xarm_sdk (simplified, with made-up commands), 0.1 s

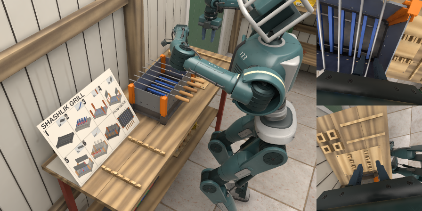R 308 -360 218, 0 0 -100, -97 24 0, 38. L 410 -139 149, 0 0 -100, -24 -97 0, 25. Base. Camera 161 1125 1041, 20 -72 -67, -96 -28 0
right.set_servo_cartesian([307.7, -360.3, 217.9, 179.8, 0.0, -104.1])
right.set_gripper_position(293)
left.set_servo_cartesian([410.3, -138.6, 148.9, -179.8, 0.1, -14.1])
left.set_gripper_position(195)
base.move(0.0, 0.0, 0.0)

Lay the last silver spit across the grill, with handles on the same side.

right.set_servo_cartesian([307.7, -360.2, 218.1, 179.8, 0.0, -104.1])
left.set_servo_cartesian([410.3, -138.5, 148.9, -179.8, 0.2, -14.1])
left.set_gripper_position(294)
